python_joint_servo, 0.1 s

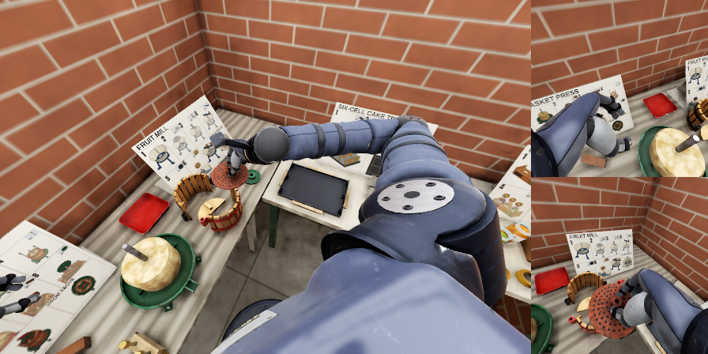R joints 48 64 -60 136 33 -76 102, 471 -196 1098, 17 38 -91, 91 -42 0, 7, tips 16 32 124, 16 63 125, 7 45 63, -10 43 56, -22 41 51. L joints 78 89 -98 133 37 -43 102, 459 297 1091, 21 -46 -86, -91 -42 0, 43, tips 15 -18 124, 24 -76 125, 6 -76 125, -10 -40 66, -21 -39 60. Torso joints 842. Base. Head -38 52. Camera 110 -46 1547, 49 -38 -79, -61 -79 0
right.servo_j([0.832, 1.118, -1.044, 2.378, 0.573, -1.327, 1.785])
right.gripper.move(0.007)
right.move_thumb(0.016, 0.032, 0.124)
right.move_index(0.016, 0.063, 0.125)
right.move_middle(0.007, 0.045, 0.063)
right.move_ring(-0.010, 0.043, 0.056)
right.move_little(-0.022, 0.041, 0.051)
left.servo_j([1.359, 1.551, -1.708, 2.317, 0.642, -0.748, 1.784])
left.gripper.move(0.043)
left.move_thumb(0.015, -0.018, 0.124)
left.move_index(0.024, -0.076, 0.125)
left.move_middle(0.006, -0.076, 0.125)
left.move_ring(-0.010, -0.040, 0.066)
left.move_little(-0.021, -0.039, 0.060)
torso.move(0.842)
base.move(0.000, 0.000, 0.000)
head.move(-0.661, 0.908)

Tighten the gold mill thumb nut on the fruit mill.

right.servo_j([0.831, 1.120, -1.044, 2.381, 0.573, -1.327, 1.786])
right.gripper.move(0.000)
right.move_thumb(0.017, 0.043, 0.121)
right.move_index(0.017, 0.050, 0.121)
right.move_middle(0.006, 0.044, 0.063)
right.move_little(-0.021, 0.041, 0.051)
left.servo_j([1.359, 1.551, -1.708, 2.319, 0.640, -0.750, 1.786])
base.move(0.002, 0.000, 0.122)
